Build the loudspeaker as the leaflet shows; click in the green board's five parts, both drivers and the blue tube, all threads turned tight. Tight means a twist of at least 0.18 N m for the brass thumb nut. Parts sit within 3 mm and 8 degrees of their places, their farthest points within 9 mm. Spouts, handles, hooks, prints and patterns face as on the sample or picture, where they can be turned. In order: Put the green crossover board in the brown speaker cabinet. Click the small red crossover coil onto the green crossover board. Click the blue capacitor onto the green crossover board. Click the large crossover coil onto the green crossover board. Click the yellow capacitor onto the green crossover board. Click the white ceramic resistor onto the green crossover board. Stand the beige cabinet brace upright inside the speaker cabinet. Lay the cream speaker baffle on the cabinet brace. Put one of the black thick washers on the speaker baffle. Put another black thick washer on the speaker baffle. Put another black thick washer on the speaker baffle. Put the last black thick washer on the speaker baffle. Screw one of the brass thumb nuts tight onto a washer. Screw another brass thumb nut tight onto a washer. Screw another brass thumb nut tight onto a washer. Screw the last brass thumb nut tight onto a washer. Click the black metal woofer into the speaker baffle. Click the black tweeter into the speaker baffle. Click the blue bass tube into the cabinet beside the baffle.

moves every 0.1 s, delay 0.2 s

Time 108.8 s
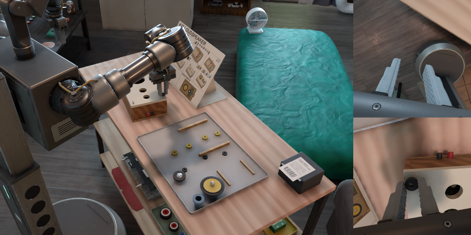C540 R485745585500600500414500448020e500651530 L359712646500600500573500431036e299633640

hold
hold
hold
R500500499500500500511
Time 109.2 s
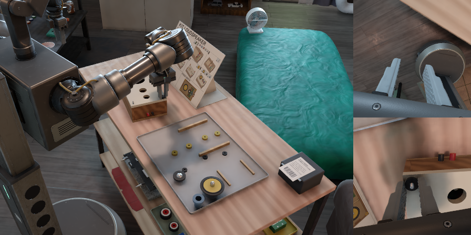C540 R485747585500600500414500448020e500653531 L359712646500600500573500431036e299633640

hold
hold
R500500500
R501495498
R502487494
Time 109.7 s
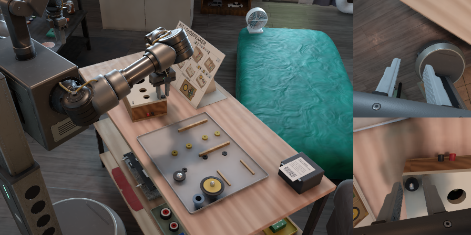C540 R485747585500600500414500448031e500653531 L359712646500600500573500431036e299633640

R505484479500502500500e509486480
R510490458500504500500e520488462
R515496440500505500504e527493448
R518499433500505501500e528497440
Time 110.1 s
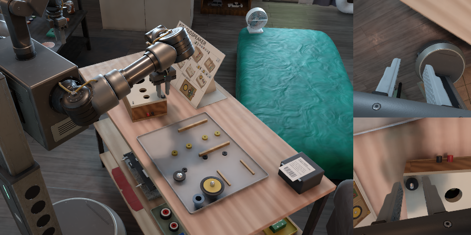C540 R486744582500600500414500449031e502650528 L359712647500600500573500431036e299633640

R518501431500506501500e525499437
R517502432500506500500
R516504432499506500500
R516509432499505500500
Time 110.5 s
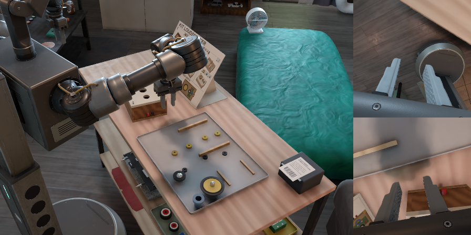C540 R493743558500600501411500455035e513648506 L360712646500600500573500431036e299633640

R516515434499505500500
R517521434500505500500e505518434
R516526436500505500500
R515529438500505500500
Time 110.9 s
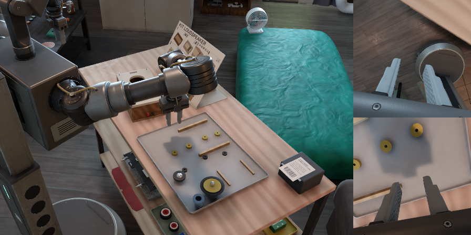C540 R500746532500600500408500462035e519652480 L359712646500600500573500431036e299633640

R514530440499505500500
R514532444499505500500
R511530455499504500500e489530453
R508526469e491524468
